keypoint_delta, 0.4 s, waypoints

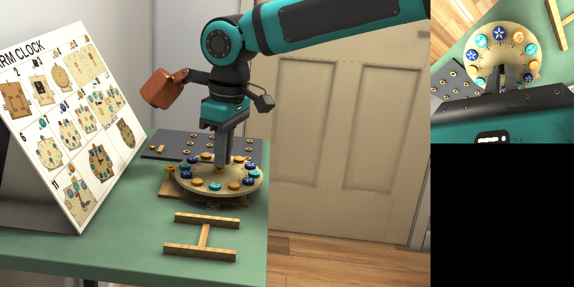R 36 375 815, 0 100 0, -49 0 -87, 11. Camera 439, 2 39 92, 100 -6 0

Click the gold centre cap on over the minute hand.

R500494500505500510494500491
